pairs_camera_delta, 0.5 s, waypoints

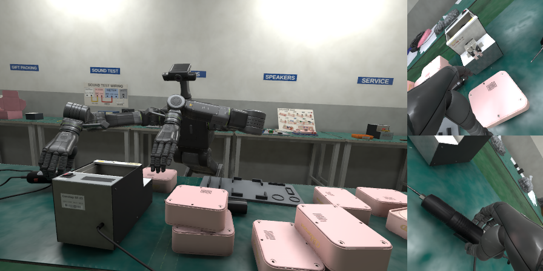R -461 128 638, -17 98 14, 19 17 -97, 40, tips 14 21 125, 21 75 126, 4 75 126, -13 75 122, -28 70 109. L -143 96 670, -5 98 17, 14 -16 98, 96, tips 15 22 118, 21 -115 119, 4 -116 120, -13 -116 117, -29 -113 96. Base. Camera 303, 5 -98 -17

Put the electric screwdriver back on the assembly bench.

R: position x=+0 y=+17 z=+3 rotation rx=+0.7 ry=+1.0 rz=-0.9 grip=-14 thumb thumb_x=+0 thumb_y=+5 thumb_z=+0 index index_x=+0 index_y=-3 index_z=+0 middle middle_x=+0 middle_y=-2 middle_z=+0 ring ring_x=+0 ring_y=-1 ring_z=+0 little little_x=+0 little_y=+0 little_z=+0 | L: position x=+0 y=+0 z=+0 rotation rx=+0.1 ry=+0.2 rz=+0.0 thumb thumb_x=+0 thumb_y=-1 thumb_z=+0 index index_x=+0 index_y=+1 index_z=+0 middle middle_x=+0 middle_y=+0 middle_z=+0 ring ring_x=+0 ring_y=+0 ring_z=+0 little little_x=+0 little_y=-1 little_z=-1 | base forward=+0 left=+0 turn_left=+0.0
